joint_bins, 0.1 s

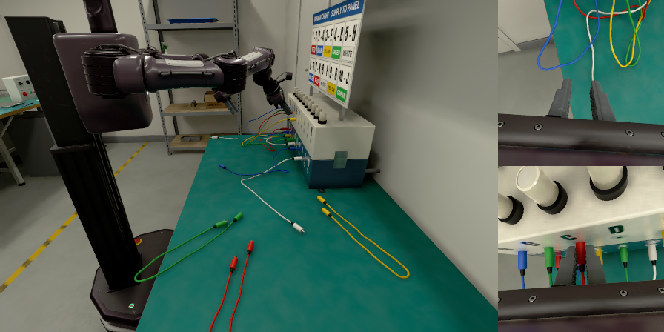R joints 86 4 -80 58 -65 -36 156, 710 37 170, 63 5 -78, -31 -90 -31, 11. L joints 88 78 -91 116 -52 -1 89, 520 256 139, 45 -35 -82, -62 -79 0, 23. Torso joints 639. Base. Camera 189 -916 449, 29 84 -46, 94 -34 -2

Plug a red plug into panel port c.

128 128 128 128 128 128 128 54 128 128 128 128 128 128 128 54 128 128 128 128
